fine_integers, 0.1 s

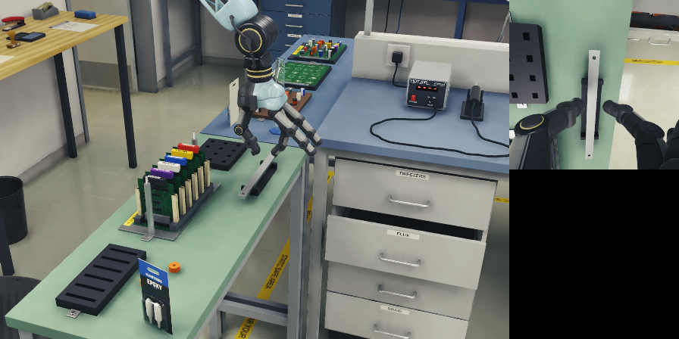R 775 -196 819, 6 -5 -100, 76 -65 8, 28, tips 0 -27 176, 30 124 157, 0 24 178, -30 125 157. Camera 258 -1472 1470, 32 83 -46, 93 -36 0
77483,-19585,81909,27851,12881,545,2770,0,-2693,17594,3034,12441,15688,0,2407,17823,-3034,12464,15683

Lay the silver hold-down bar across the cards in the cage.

76384,-20695,81192,27864,12887,492,2719,0,-2720,17624,3034,12444,15684,0,2394,17828,-3034,12477,15720
